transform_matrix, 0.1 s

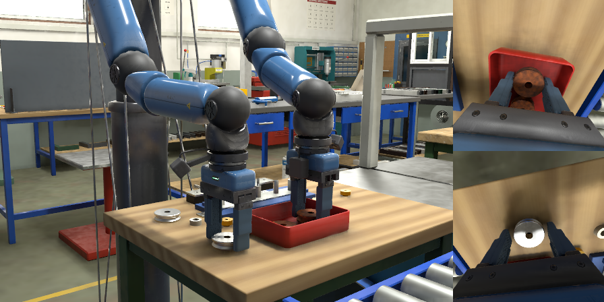R 583 -199 897, 0 0 -100, -100 -1 0, 67. L 602 -10 908, 0 0 -100, 100 -1 0, 53. Base. Camera 1235 -698 1191, -78 60 -17, 61 80 0
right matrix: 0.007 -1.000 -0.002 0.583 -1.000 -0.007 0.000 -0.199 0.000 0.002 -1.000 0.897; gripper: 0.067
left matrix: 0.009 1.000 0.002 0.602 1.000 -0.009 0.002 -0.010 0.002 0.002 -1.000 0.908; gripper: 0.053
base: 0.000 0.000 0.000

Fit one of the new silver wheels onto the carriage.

right matrix: -0.002 -1.000 -0.004 0.582 -1.000 0.002 0.000 -0.198 0.000 0.004 -1.000 0.894; gripper: 0.042
left matrix: 0.009 1.000 0.004 0.602 1.000 -0.009 0.001 -0.010 0.001 0.004 -1.000 0.901; gripper: 0.042
